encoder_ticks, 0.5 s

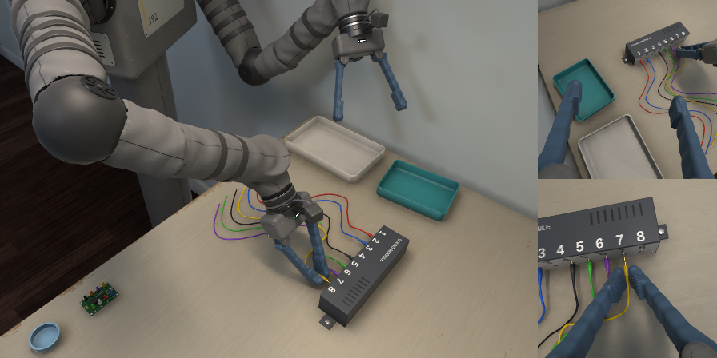R joints 94 50 -133 111 -164 69 93, 563 -339 19, 52 -22 -82, -39 -92 0, 4. L joints 33 -13 -12 106 154 132 -80, 584 -39 210, 38 -56 -73, -86 -52 -5, 124. Camera 625 -815 718, -23 69 -69, 95 32 0
3121,2615,538,3311,185,2827,3109,4,2425,1899,1915,3252,3799,3555,1137,124

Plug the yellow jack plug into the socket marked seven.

3093,2627,578,3296,187,2833,3075,0,2425,1899,1915,3252,3799,3555,1137,124
